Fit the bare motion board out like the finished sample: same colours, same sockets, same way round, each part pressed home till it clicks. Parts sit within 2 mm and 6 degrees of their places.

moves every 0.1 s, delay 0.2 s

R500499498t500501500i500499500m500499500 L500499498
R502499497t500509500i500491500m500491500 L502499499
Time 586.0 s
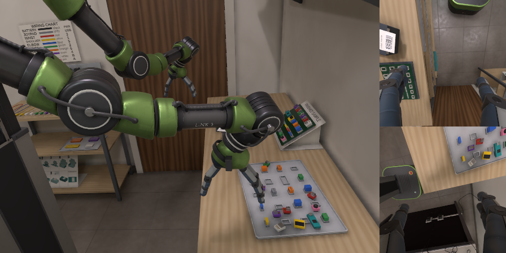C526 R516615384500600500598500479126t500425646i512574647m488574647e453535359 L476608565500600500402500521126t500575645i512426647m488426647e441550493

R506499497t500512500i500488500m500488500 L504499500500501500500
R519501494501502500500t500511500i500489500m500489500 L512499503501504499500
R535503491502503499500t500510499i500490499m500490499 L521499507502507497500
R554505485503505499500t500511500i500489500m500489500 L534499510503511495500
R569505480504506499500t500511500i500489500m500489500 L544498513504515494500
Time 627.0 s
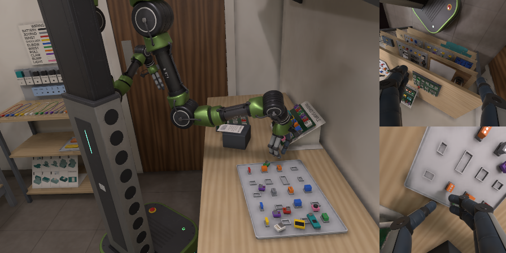C526 R577650476494600497417493445023t500479646i512519646m488519646e486606497 L444620640537588469494535593126t500575645i512426647m488426647e383608579

R516499417499520499500
R516499417499520499500
R516499417499519499500
R515499419499518499500
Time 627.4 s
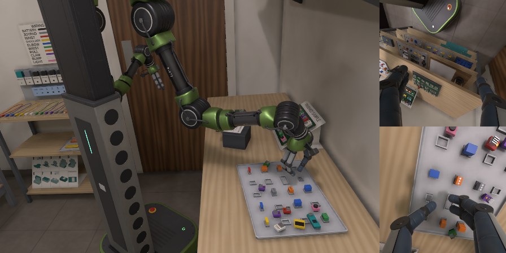C526 R583650447493600499406493465023t500479646i512519646m488519646e496601486 L444620640537588469494535593126t500575645i512426647m488426647e383608579

R514499423499518499500
R511499435499515499500
R509499449499512499500
R506502467499508499500
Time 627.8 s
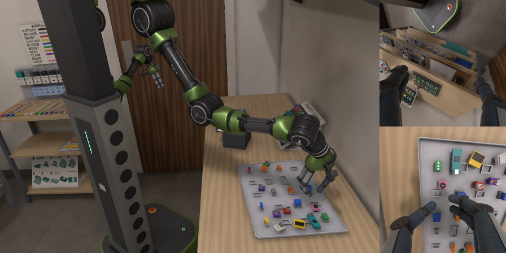C526 R588650419494600500401494487023t500479646i512519646m488519646e507592471 L444620640537588469494535593126t500575645i512426647m488426647e383608579

R503504482
R501504493
hold
R499499499
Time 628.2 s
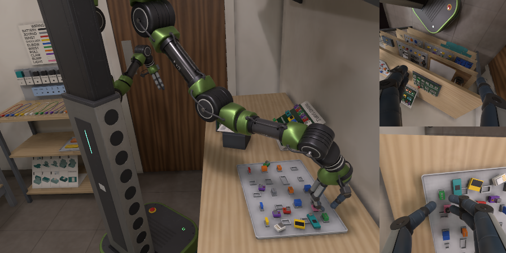C526 R590651405494600501400494499023t500479646i512519646m488519646e512583462 L444620640537588469494535593126t500575645i512426647m488426647e383608579

R499499500500500500500
hold
R499499500
hold
hold
hold
hold
R498499500
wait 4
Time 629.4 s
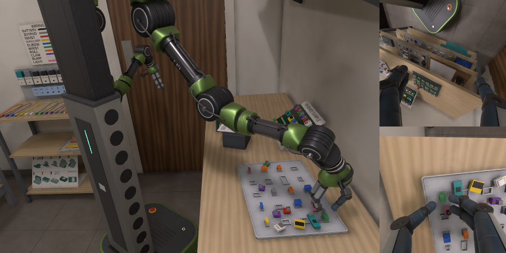C526 R590652404494600500400494499023t500479646i512519646m488519646e513583461 L444620640537588469494535593126t500575645i512426647m488426647e383608579

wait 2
R498506501t500502499
R498514501t500507498i500497499m500497499
R498519501t500502499i500499500m500499500
R499518500t500506498i500496499m500496499
R499513500t500498501i500500501m500499501
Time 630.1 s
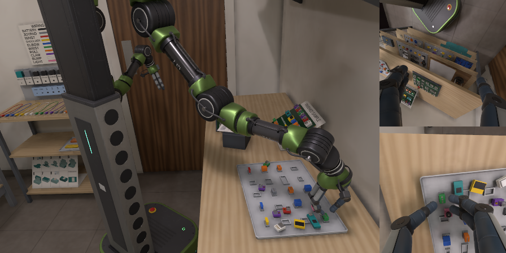C526 R590655404494600500400494499019t500483645i512518646m488519646e513583461 L444620640537588469494535593126t500575645i512426647m488426647e383608579

R499508500t500502500i500499500m500499500
R499503500t500506498i500496499m500496499
Rt500498501i500500501m500501501
Ri500501501m500501501
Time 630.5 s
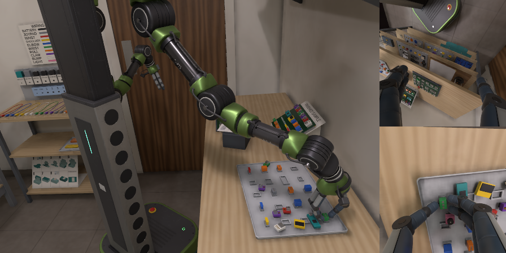C526 R590660404494600500400494499016t500484645i512517646m488517646e514582460 L444620640537588469494535593126t500575645i512426647m488426647e383608579

Rt500494502m500502501
Rt500497501
Rt500504500i500496500m500496500
Rt500503499i500498499m500498499
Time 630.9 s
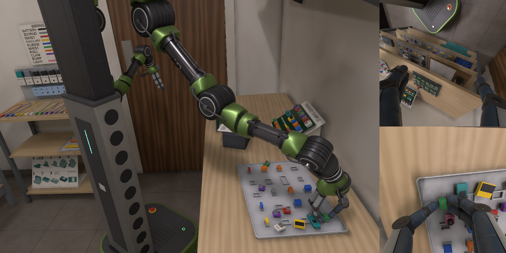C526 R590660404494600500400494499018t500482645i512517647m488517647e514581460 L444620640537588469494535593126t500575645i512426647m488426647e383608579

Rt500507498i500495499m500495499
Rt500501500i500499500m500499500
Rt500504499i500497499m500497499
Rt500507497i500494498m500494498
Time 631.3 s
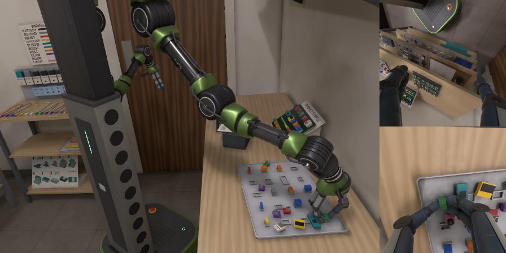C526 R590660404494600500400494499012t500485645i512514646m488515646e514581460 L444620640537588469494535593126t500575645i512426647m488426647e383608579

Rt500510496i500492497m500492497
hold
Ri500492497
hold
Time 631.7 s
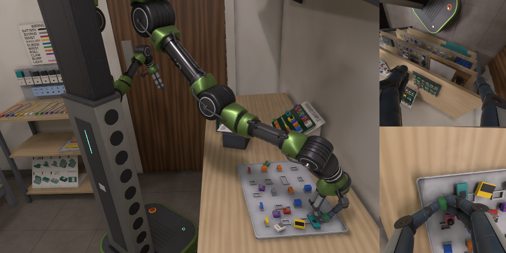C526 R590660404494600500400494499009t500487644i512513646m488514646e514582460 L444620640537588469494535593126t500575645i512426647m488426647e383608579

R499497500
R499484500
R498471501500499500500
R498469506500496500500
R496477513500490500500
R496488526500480500500
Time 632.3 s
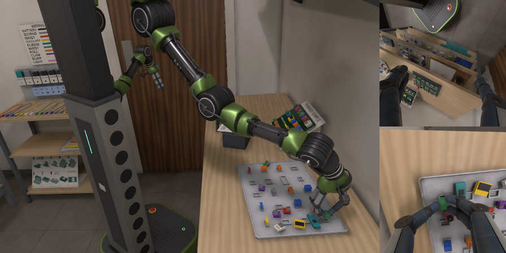C526 R590656404494600500400494499009t500487644i512513646m488514646e513583461 L444620640537588469494535593126t500575645i512426647m488426647e383608579

R494495539500469501500
R493498554500457501500
R490499563500449500500
R489499570500444500500
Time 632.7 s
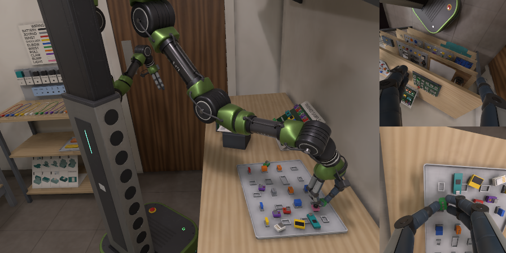C526 R589650412494600498403494479009t500487644i512513646m488514646e510587466 L444620640537588469494535593126t500575645i512426647m488426647e383608579

R487499572500443500500
R487499573499444499500
R485499573497446496500
R484499573494448492500
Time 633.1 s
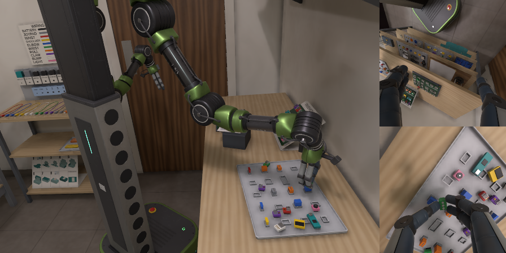C526 R587650435496600494434493425009t500487644i512513646m488514646e506593475 L444620640537588469494535593126t500575645i512426647m488426647e383608579

R482500573491450489500
R481499573487452485500
R481497573485452482500
R480490572483451480500
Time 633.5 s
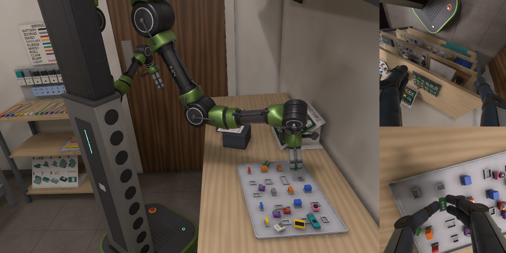C526 R582650460510599488491488401009t500487644i512513646m488514646e498601488 L444620640537588469494535593126t500575645i512426647m488426647e383608579

R479483572482449480500
R478480570481447481500
R478480569480444482500
R478484566478442484500
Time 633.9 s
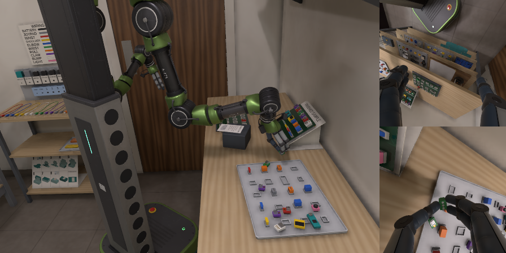C526 R577647486541589483542465416009t500487644i512513646m488514646e479607501 L444620640537588469494535593126t500575645i512426647m488426647e383608579

R479488565476441485500
R480488562475441487500
R480484561474441488500
R480480560473441490500
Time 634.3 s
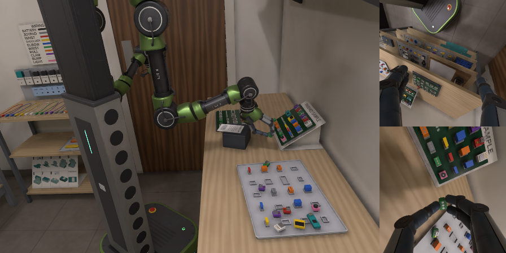C526 R571641510565576498572437472009t500487644i512513646m488514646e463608505 L444620640537588469494535593126t500575645i512426647m488426647e383608579

R480479560472441492500
R480483561471442494500
R480490562471442496500
R478500565471443500500
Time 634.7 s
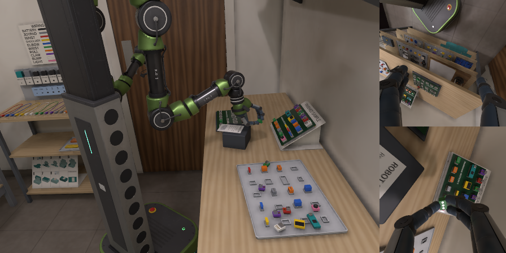C526 R564635532567571523558431544009t500487644i512513646m488514646e458608502 L444620640537588469494535593126t500575645i512426647m488426647e383608579

R477511567471444504500
R476521570472447508500t500507497m500492497
R475529571473451512500
R474531571474454514500
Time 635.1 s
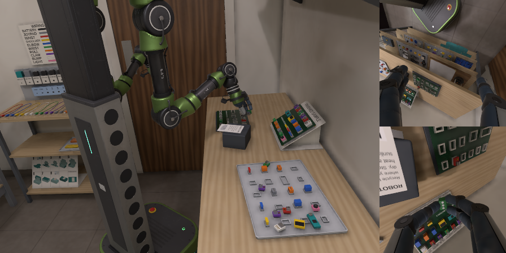C526 R557634555546581536509456589009t500487644i512513646m488514646e465608505 L444620640537588469494535593126t500575645i512426647m488426647e383608579

R473529571475456514500
R472520571478455512500
R471511571482454510500
R470504570486452507500
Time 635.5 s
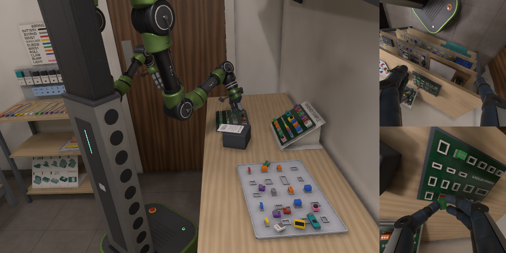C526 R548645580514596524460483590009t500487644i512513646m488513646e478606519 L444621640537588469494535593126t500575645i512426647m488426647e383608579

R470501567490451505500
R471499562495452502500
R474499555499455501500
R479502542501465500500
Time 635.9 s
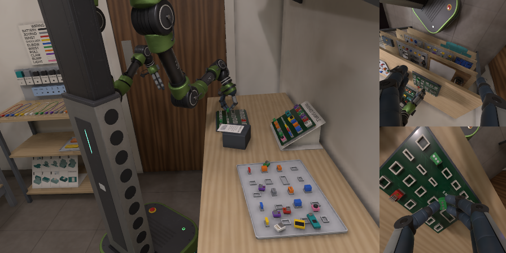C526 R538648605495600505418493556009t500487644i512513646m488513646e484601537 L444621640537588469494535593126t500575645i512426647m488426647e383608578

R486506529501475500500
R492512515502486500500
R497516506
R499513501
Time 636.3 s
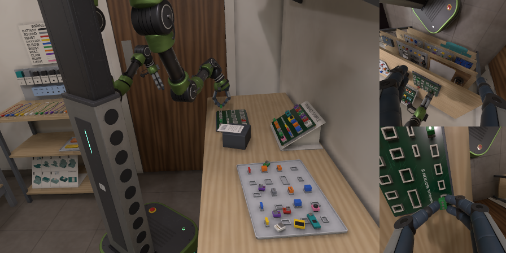C526 R531649621493600500401493514009t500487644i512513646m488513646e483598544 L444621640537588469494535593126t500575645i512426647m488426647e383608578

hold
R500501499500500500500
hold
hold
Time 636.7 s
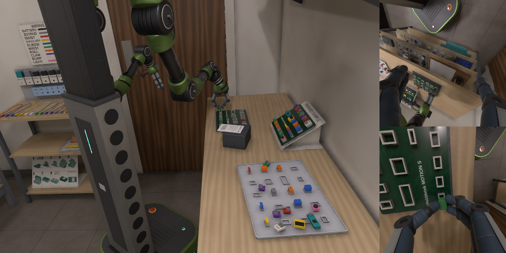C526 R530654623492600501401492508009t500487644i512513646m488513646e482598545 L444621640537588469494535593126t500575645i512426647m488426647e383608578

hold
hold
hold
R500500498
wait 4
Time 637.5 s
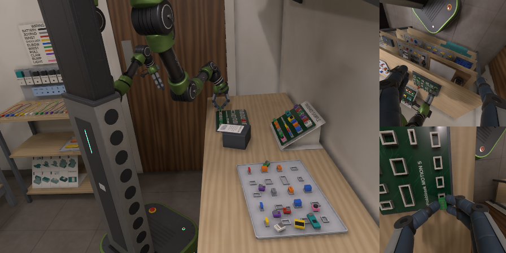C526 R530654623492600500401492508009t500487644i512513646m488513646e482598544 L444621640537588469494535593126t500575645i512426647m488426647e383608578

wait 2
R500501498501502500500
R500504498502505500500
R500506498
R500506499
R500507499
R500508499
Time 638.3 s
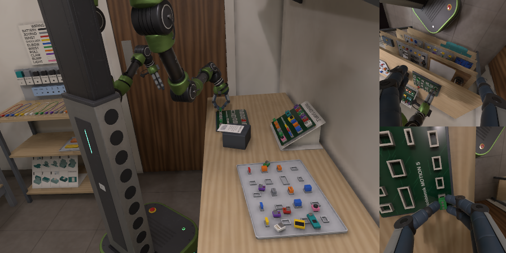C526 R530655623492600502401492512009t500487644i512513646m488513646e482598544 L444621640537588469494535593126t500575645i512426647m488426647e383608578

R500509499
R500508499
R500508499t500506499m500492497
hold
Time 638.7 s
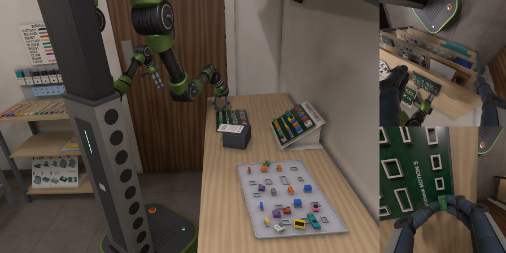C526 R530657623492600502401492512009t500487644i512513646m488513646e482598544 L444620640537588469494535593126t500575645i512426647m488426647e383608578

R500504498
R500499498
hold
R500499498
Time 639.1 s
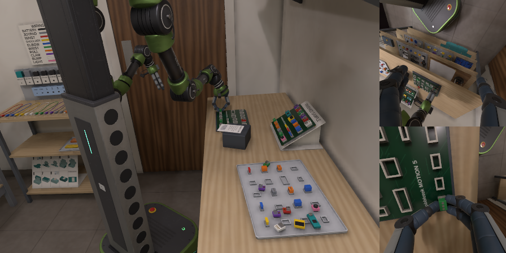C526 R530658623492600503401492512009t500487644i512513645m488513645e483597544 L444621640537588469494535593126t500575645i512426647m488426647e383608578

hold
hold
R500499498t500503499i500496499m500496499
R500498498t500501500i500499500m500499500
R500497498t500499500i500502500m500501500
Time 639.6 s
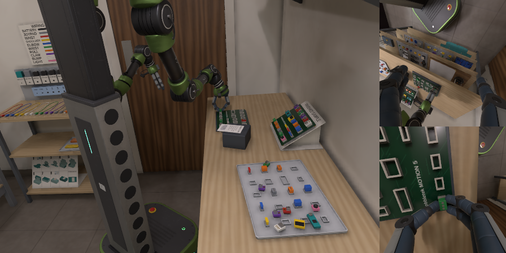C526 R530658623492600502401492512009t500487645i512513646m488513646e482598544 L444621640537588469494536593126t500575645i512426647m488426647e383608578

R500495498t500497500i500503500m500503500
R500488498t500496500i500504500m500504500
R500481498t500491500i500508500m500508500
R501478494500501500500t500490500i500508500m500509500
R502480487500503500500i500507500m500507500
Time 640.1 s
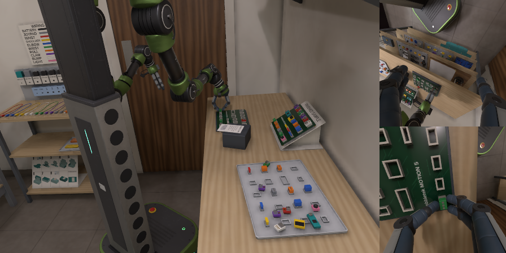C526 R530656622492600502401492513015t500484645i512516646m488516646e482598544 L444621640537588469494536593126t500575645i512426647m488426647e383608578

R505487472500506500500
R507493458500510500500
R510498441499513500500
R513498431499516500500i500501500
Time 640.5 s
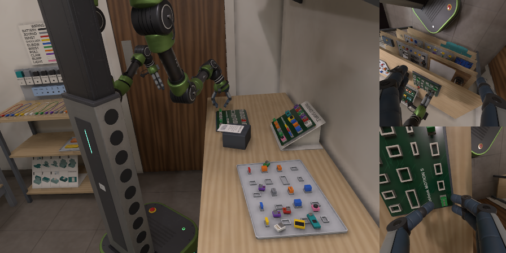C526 R531649619493600503402492515032t500475645i512524646m488524646e482599541 L444621640537588469494536593126t500575645i512426647m488426647e383608578

R514492424499517500500
R514483422500518500500
R514471422499518499500
R514464422499518499500
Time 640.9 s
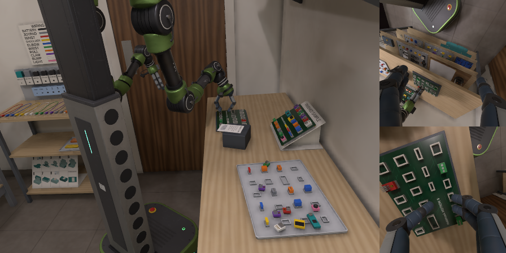C526 R535648597493600504406492533034t500474645i512525646m488525646e478605527 L444620640537588469494536593126t500575645i512426647m488426647e383608578

R515464422499518500500
R514470421499518500500
R514481421498518500500
R514490421498518500500
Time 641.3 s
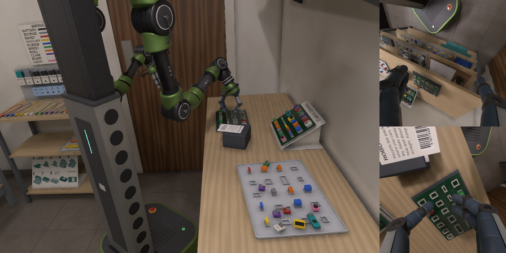C526 R539637569495600506415493552034t500474645i512525646m488525646e473607514 L444620640537588469494536593126t500575645i512426647m488426647e383608578

R515496421498518500500
R515498421499518500500
R515501422499518499500
R514503422499518499500
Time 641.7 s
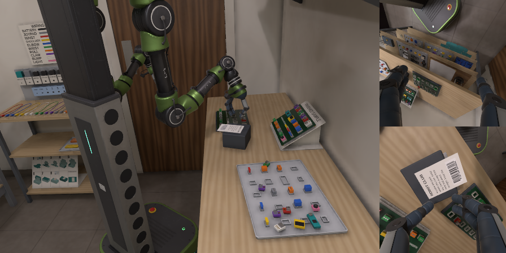C526 R544632542495600506428493569034t500474645i512525646m488525646e468608506 L444620640537588469494536593126t500575645i512426647m488426647e383608579

R515510422498518499500
R515518421498518500500
R515530421498517500500
R515536421498517500500
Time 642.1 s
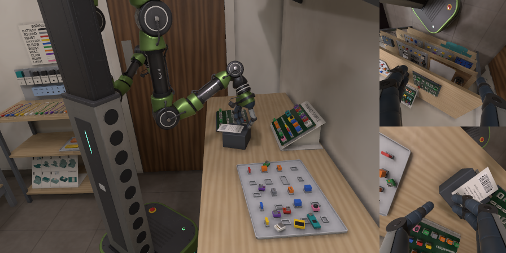C526 R549633515497600507445493583034t500474645i512525646m488525646e463608504 L444620640537588469494535593126t500575645i512426647m488426647e383608579

R515537421498518499500
R515531421498518499500
R515521421498518499500
R515511421498518499500
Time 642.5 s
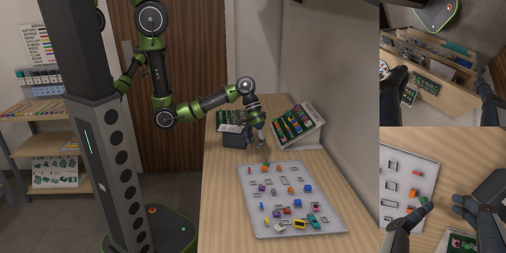C526 R553645488498600506464493593034t500474645i512525646m488525646e465608505 L444620640537588469494535593126t500575645i512426647m488426647e383608579

R515503420498518499500
R515500420499518500500
R515499420499518500500
R515499421499518500500
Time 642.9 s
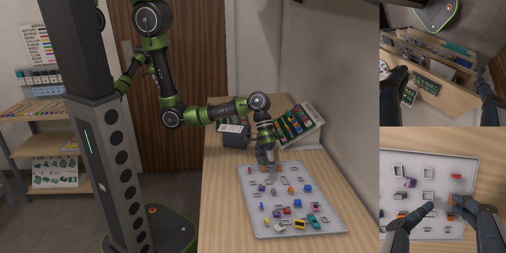C526 R558650461500600506485494599034t500474645i512525646m488525646e475608501 L444620640537588469494535593126t500575645i512426647m488426647e383608579

R515499421498518500500
R515499421498518500500
R515499423498517500500
R514498426498516500500
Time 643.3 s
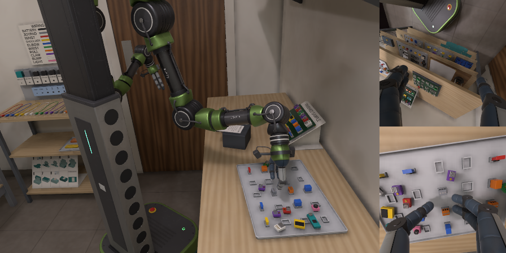C526 R563650433500600506507494600034t500474645i512525646m488525646e490604491 L444620640537588469494535593126t500575645i512426647m488426647e383608579

R511498437499514500500
R509499451499511500500
R505503468499507499500
R503506483499504499500
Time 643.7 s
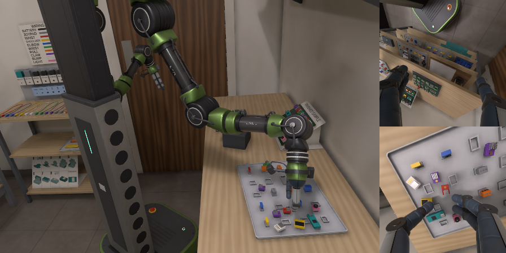C526 R567651408501600505526495596034t500474645i512525646m488525646e503595475 L444620640537588469494535593126t500575645i512426647m488426647e383608579

R500505493
R500502498499501500500
hold
hold
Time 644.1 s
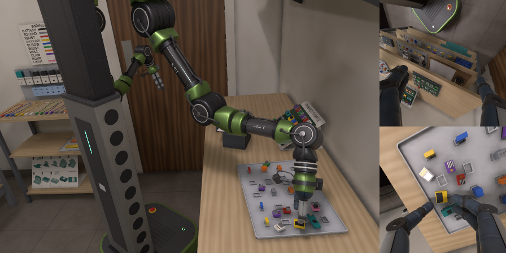C526 R569652400501600505532495594034t500474645i512525646m488525646e507590469 L444620640537588469494535593126t500575645i512426647m488426647e383608579

hold
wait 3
R498499501
hold
hold
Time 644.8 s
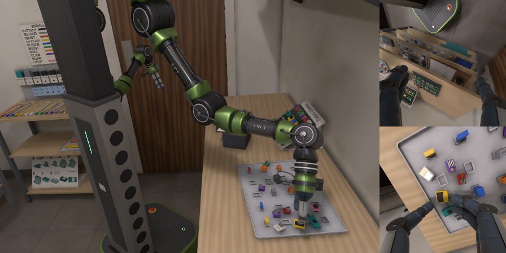C526 R569653399501600504533496594034t500474645i512525646m488525646e508590469 L444620640537588469494535593126t500575645i512426647m488426647e383608579

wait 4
R499506500
R498514500
R498519500
R498518500
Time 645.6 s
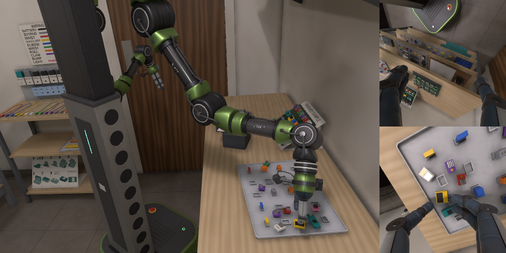C526 R569653400501600504533496594034t500474645i512525646m488525646e508590469 L444620640537588469494535593126t500575645i512426647m488426647e383608579

R499514500
R499509501
R499504500
hold
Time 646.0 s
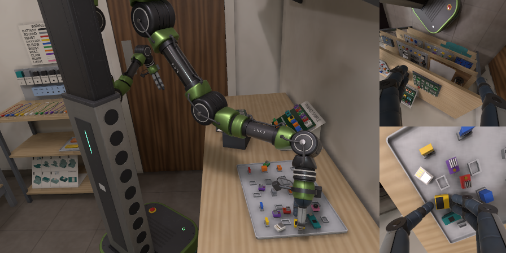C526 R569659400501600504533496594034t500474645i512525646m488525646e508590469 L444620640537588469494535593126t500575645i512426647m488426647e383608579

hold
hold
Rt500503500i500496500m500497500
Rt500504500m500496500
Rt500504500i500496500
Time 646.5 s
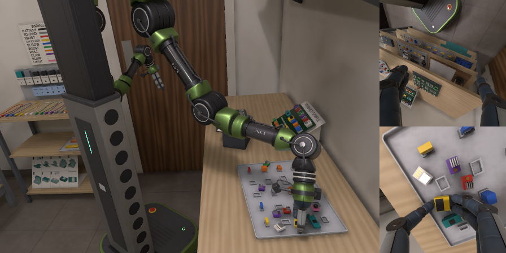C526 R569661400501600504533496594034t500474645i512525646m488525646e508590469 L444620640537588469494535593126t500575645i512426647m488426647e383608579

Rt500504500i500496500m500496500
Rt500504500i500496500m500496500
Rt500499500i500495500
Rt500504499i500497499m500498499
Rt500509497i500494498m500495498
Rt500514495i500492497m500492497
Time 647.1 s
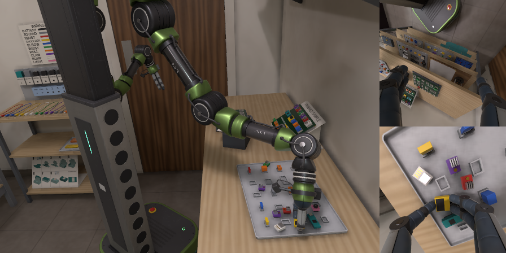C526 R569661400501600504533496594025t500478646i512520647m488521647e508590469 L444620640537588469494535593126t500575645i512426647m488426647e383608579

hold
Rt500512496i500490497m500491498
Rm500490497
R499497500
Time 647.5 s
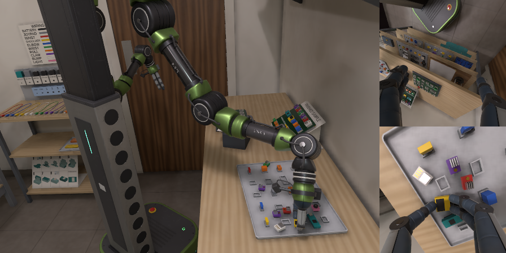C526 R569661400501600504533496594023t500480645i512520646m488520646e508590469 L444620640537588469494535593126t500575645i512426647m488426647e383608579

R499483501
R499469502
R498467507500499500500
R497475515500496500500
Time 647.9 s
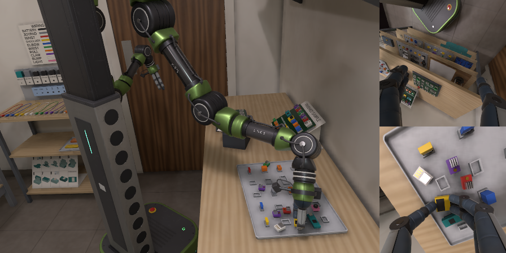C526 R569659400501600504533496594023t500480644i512520646m488520646e508590469 L444620640537588469494535593126t500575645i512426647m488426647e383608579

R495487530500492500500
R493495545501488500500
R491498562501484500500
R489499573501481500500
